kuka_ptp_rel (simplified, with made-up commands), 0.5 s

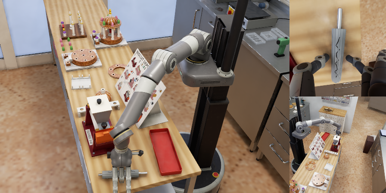R joints -47 75 6 49 -25 67 -54, 539 556 30, 0 0 -100, 5 100 0, 51, tips 0 -39 176, 30 122 159, 0 36 178, -30 124 157. Torso joints 897. Base. Camera 625 1538 1333, -14 -76 -64, -99 13 5

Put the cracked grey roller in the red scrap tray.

PTP_REL {A1 -0.01, A2 0.12, A3 0.00, A4 -0.12, A5 0.00, A6 0.01, A7 0.00}
GRIP(26.8)
SET_thumb({thumb_x 0.0, thumb_y 13.2, thumb_z 0.1})
SET_index({index_x 0.0, index_y -1.5, index_z 1.5})
SET_middle({middle_x 0.0, middle_y -12.2, middle_z 0.1})
